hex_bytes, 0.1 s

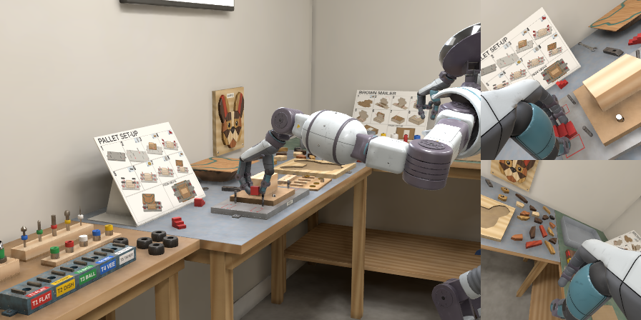R 818 331 2837, 0 100 0, -64 0 77, 14, tips 22 34 153, 23 82 155, 8 55 93. L 48 465 2026, -1 100 0, 90 1 -44, 21, tips 22 -38 153, 34 -80 154, 9 -79 155. Base. Camera 555, 0 18 98, 100 1 0

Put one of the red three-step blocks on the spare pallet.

800800800800800800E1D8008008008008008008008008007EC80D86F800800800F19800800800800800800800800800800800800
